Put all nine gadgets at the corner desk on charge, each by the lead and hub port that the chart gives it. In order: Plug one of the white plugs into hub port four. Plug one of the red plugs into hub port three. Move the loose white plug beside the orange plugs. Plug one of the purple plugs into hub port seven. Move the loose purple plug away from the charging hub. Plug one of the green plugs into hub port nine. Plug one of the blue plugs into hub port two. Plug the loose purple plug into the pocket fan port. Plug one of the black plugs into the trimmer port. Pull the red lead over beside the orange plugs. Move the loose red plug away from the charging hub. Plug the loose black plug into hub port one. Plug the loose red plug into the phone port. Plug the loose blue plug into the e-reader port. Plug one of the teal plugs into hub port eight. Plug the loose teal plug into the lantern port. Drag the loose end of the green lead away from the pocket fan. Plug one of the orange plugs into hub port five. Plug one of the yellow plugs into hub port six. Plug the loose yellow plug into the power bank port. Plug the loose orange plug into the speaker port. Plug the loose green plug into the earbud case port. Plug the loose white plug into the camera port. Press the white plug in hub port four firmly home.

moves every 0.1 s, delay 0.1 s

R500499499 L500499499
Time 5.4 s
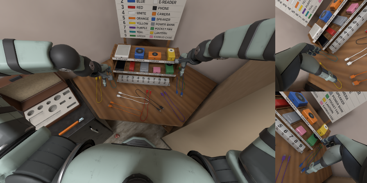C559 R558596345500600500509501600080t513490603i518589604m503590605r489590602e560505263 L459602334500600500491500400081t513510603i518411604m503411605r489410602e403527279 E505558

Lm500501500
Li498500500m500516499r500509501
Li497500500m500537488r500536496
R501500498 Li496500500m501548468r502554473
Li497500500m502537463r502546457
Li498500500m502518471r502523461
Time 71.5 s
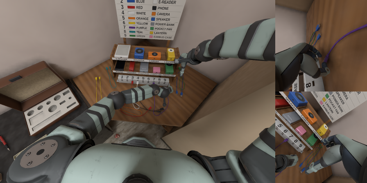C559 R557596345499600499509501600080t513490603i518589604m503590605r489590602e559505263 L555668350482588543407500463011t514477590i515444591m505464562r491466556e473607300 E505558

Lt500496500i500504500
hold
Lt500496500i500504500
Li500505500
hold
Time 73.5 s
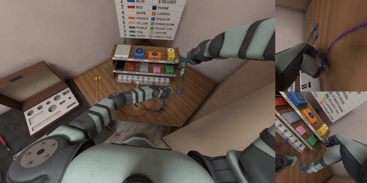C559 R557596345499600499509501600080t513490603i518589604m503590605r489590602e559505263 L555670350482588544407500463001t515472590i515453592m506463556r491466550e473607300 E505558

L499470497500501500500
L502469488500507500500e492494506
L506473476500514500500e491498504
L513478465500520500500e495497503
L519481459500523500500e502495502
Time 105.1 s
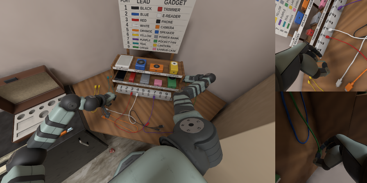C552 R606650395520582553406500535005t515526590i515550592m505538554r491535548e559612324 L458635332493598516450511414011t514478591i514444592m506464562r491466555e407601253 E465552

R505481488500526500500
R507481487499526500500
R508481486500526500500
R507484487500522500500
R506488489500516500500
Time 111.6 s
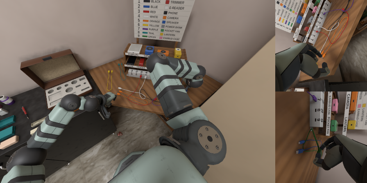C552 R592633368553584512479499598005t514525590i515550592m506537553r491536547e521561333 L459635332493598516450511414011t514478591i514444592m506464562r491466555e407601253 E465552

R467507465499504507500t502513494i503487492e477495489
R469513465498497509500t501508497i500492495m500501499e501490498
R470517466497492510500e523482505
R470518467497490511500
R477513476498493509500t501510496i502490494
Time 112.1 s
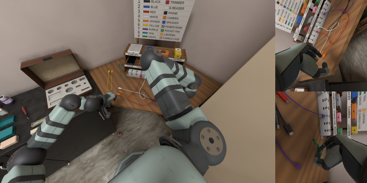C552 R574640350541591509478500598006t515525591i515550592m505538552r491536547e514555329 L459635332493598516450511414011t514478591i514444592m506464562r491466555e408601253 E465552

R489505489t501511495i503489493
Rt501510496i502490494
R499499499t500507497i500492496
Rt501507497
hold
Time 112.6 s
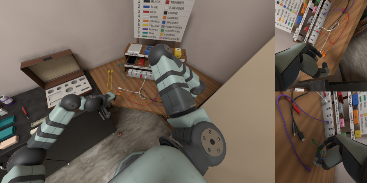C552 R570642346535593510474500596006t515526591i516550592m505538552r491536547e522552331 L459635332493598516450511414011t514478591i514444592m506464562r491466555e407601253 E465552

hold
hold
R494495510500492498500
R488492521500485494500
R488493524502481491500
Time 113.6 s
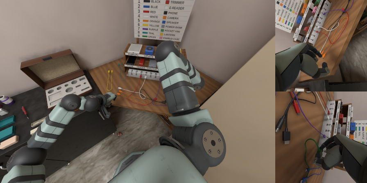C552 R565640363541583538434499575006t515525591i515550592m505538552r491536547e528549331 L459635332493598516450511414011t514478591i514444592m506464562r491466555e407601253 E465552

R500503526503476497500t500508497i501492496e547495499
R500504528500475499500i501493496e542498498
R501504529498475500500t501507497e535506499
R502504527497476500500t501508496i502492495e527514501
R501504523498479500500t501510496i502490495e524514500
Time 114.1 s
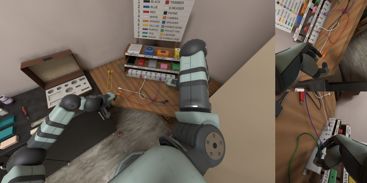C552 R565643379522581554408499539006t515525591i515550592m505538552r491536547e551547331 L458635332493598516450511414011t514478591i514444592m506464562r491466555e407601253 E465551

R500503517498484499500t501512495i502489494e523511499
R500500509499491499500t501513494i502488493
R500498502500497500500t501509496i502492495
Rt500507497i501493496
hold
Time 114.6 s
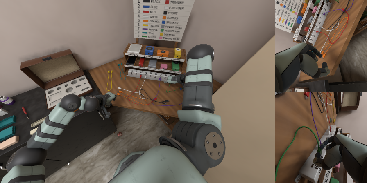C552 R565644385511582556402500520006t515526591i516550592m505538552r491536547e560552331 L458635332493598516450511414011t514478591i514444592m506464562r491466555e407601253 E465552

hold
hold
hold
R500499497 B502500500
R501499495 B503500500
R502499494 B505499500
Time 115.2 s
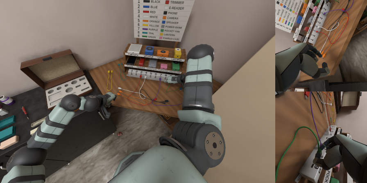C552 R565644385511582556402500520006t515525591i515550592m505538552r491536547e560552331 L458635332493598516450511414011t514478591i514444592m506464562r491466555e407601253 E465552

R503499493 B507499500
R504499492 B509499500
R505499490 B510499500
R505498488 B512499500
R506498487 B513499500
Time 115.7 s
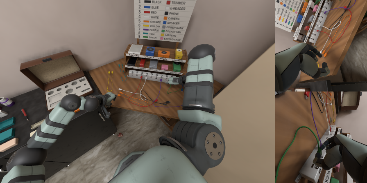C552 R567644382511582556402500520006t515525591i515550592m505538552r491536547e561552331 L458635332493598516450511414011t514478591i514444592m506464562r491466555e407601253 E465552

R506499487 B514498500
R506500486 B515498500
R508500485 B516498500
R508499484 B516498500
R507498484 B517498500
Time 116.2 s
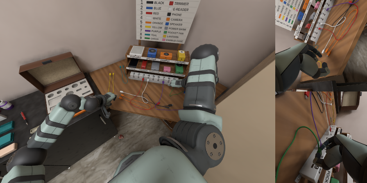C552 R570644375511582556402500520006t515525591i515550592m505538552r491536547e563551330 L458635332493598516450511414011t514478591i514444592m506464562r491466555e407601253 E465552

R507499484 B517498500
R508499484 B517498499
R508499485 B516498500
R508499484 B516499500
R506499485 B515499500
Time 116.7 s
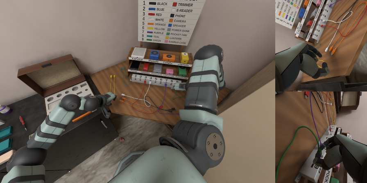C552 R575644367511582556402500520006t515525591i515550592m505538552r491536547e567551329 L458635332493598516450511414011t514478591i514444592m506464562r491466555e407601253 E465552

R506499486 B514499500
R506499488 B513498500
R506499489 B512498500
R505499490 B510499500
R504499491 B508499500
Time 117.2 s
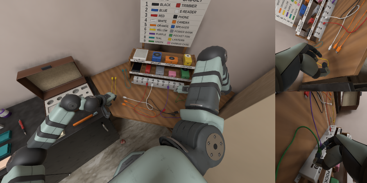C552 R578644361511582556402500520006t515525591i515550592m505538552r491536547e570552328 L458635332493598516450511414011t514478591i514444592m506464562r491466555e407601253 E465552

R503499491e506497496 B507499500
R502499493 B506499500
R501499496 B504500500
hold
R500499498
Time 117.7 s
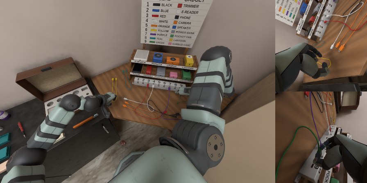C552 R579644358511582556402500520006t515525591i515550592m505538552r491536547e572551326 L458635332493598516450511414011t514478591i514444592m506464562r491466555e407601253 E465552

hold
hold
R500499499
hold
hold
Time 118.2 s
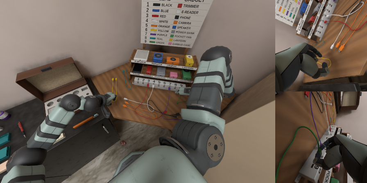C552 R579644358511582556402500520006t515525591i515550592m505538552r491536547e572551326 L458635332493598516450511414011t514478591i514444592m506464562r491466555e407601253 E465552

hold
R505506504502499500500e511504496
R510513510503498499500e522508491
R513517514504497499500e527512488
R512516514504498499500e525513488
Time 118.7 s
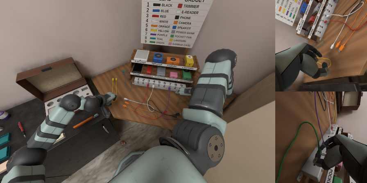C552 R582648361511580558402500518006t515525591i515550592m505538552r491536547e577553325 L458635332493598516450511414011t514478591i514444592m506464562r491466555e407601253 E465551

R508510511e517508491
R503502507e508502495
R500498503500499500500
hold
hold
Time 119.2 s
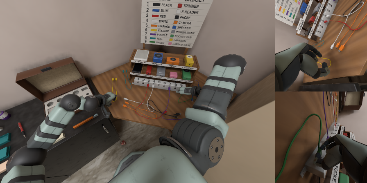C552 R585651366510579561401500516006t515525591i515550592m505538552r491536547e584556321 L458635332493598516450511414011t514478591i514444592m506464562r491466555e407601253 E465552

hold
R500499500501500500500t500511495i502490494m500499501
R500499501t500512494i502489493
R500499501501501500500t500513494i502488493
R500499501
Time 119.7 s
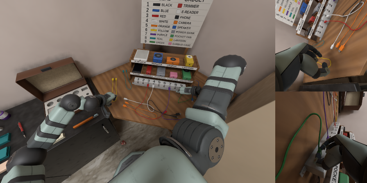C552 R585651367510578561401500516005t515525591i515550592m506537553r491536547e584556321 L458635332493598516450511414011t514478591i514444592m506464562r491466555e407601253 E465552

R500499502501500500500t501513494
R500499502
R500499502500499500500
R500499501500498500500t505512494
R500499500
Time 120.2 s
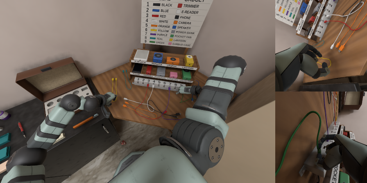C552 R585651368509578562401500516003t512527590i523547591m506537553r491536547e584557320 L458635332493598516450511414011t514478591i514444592m506464562r491466555e407601253 E465552

hold
Rt506512494i494489493
hold
hold
Rt505516492i499485490
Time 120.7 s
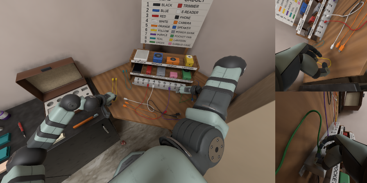C552 R585651369509578562401499515005t515526591i518549592m506537553r491536547e585557321 L458635332493598516450511414011t514478591i514444592m506464562r491466555e407601253 E465552

Rt503515492i500486491m500501499
Rt503516492
Rt502514493i501488493
hold
hold
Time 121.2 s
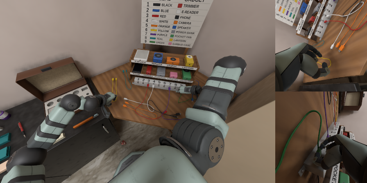C552 R585651369509578562401500515006t517525591i519549592m505538552r491536547e585557320 L458635332493598516450511414011t514478591i514444592m506464562r491466555e407601253 E465552

Ri498487492
Ri496487491
hold
Rt502516492i502486491
Rt501515493i501487492
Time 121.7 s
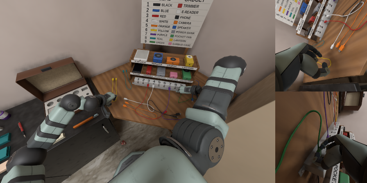C552 R585651369509578562401500515006t518525591i517549592m505538552r491536547e585557320 L458635332493598516450511414011t514478591i514444592m506464562r491466555e407601253 E465552

Rt501513494i501488493
Rt501516492i502486491
Rt501513494i501488493
Rt501515493
Rt501517491i502485490
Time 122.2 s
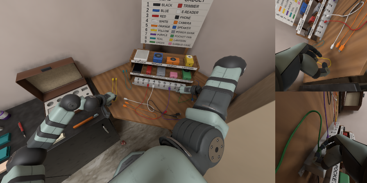C552 R585651369509578562401500515006t517525591i516549592m505538552r491536547e585557320 L458635332493598516450511414011t514478591i514444592m506464562r491466555e407601253 E465552

Rt501513494i501488493
hold
Rt502515493i502487492
Rt501517491i503485491
Rt501520489i504483489
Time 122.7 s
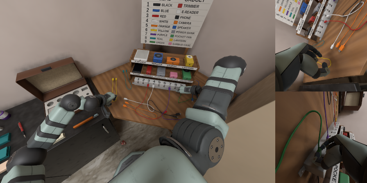C552 R585651369509578562401500515006t518526591i515549592m505538552r491536547e585557320 L458635332493598516450511414011t514478591i514444592m506464562r491466555e407601253 E465552

Rt501522487i504481487
Rt502524485i505479484
Rt502525483i506477482
R500499500500500498500
R501499502499500496500
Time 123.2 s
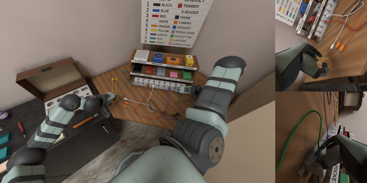C552 R585651369509578562401500515005t518526591i515550592m505538552r491536547e585557321 L458635332493598516450511414011t514478591i514444592m506464562r491466555e407601253 E465552

R502499504499500496500
R502499506500499497500
R503499508
R504500509500498499500
R503500509
